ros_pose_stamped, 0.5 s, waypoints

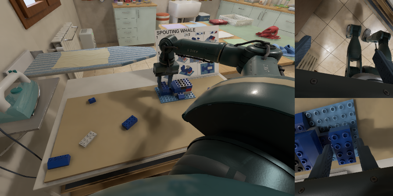R 412 -505 897, 1 0 -100, 53 85 0, 41. L 301 282 1125, 0 0 -100, 0 -100 0, 110. Base. Head -45 43. Camera 88 -59 1307, 52 -52 -68, -71 -71 0
right_pose: {position: {x: 0.4118, y: -0.5054, z: 0.8967}, orientation: {x: 0.274, y: 0.962, z: 0.000, w: 0.003}}
right_gripper: {position: 0.0415}
left_pose: {position: {x: 0.3008, y: 0.2816, z: 1.1250}, orientation: {x: -1.000, y: 0.000, z: 0.000, w: 0.000}}
left_gripper: {position: 0.1100}
base: {forward: 0.0000, left: 0.0000, turn_left: 0.000}
head: {pan: -0.787, tilt: 0.743}

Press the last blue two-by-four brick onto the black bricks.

right_pose: {position: {x: 0.4102, y: -0.4946, z: 0.9207}, orientation: {x: 0.263, y: 0.965, z: 0.000, w: 0.004}}
left_pose: {position: {x: 0.3006, y: 0.2819, z: 1.1253}, orientation: {x: -1.000, y: 0.000, z: 0.000, w: 0.000}}
base: {forward: -0.0001, left: 0.0001, turn_left: 0.000}
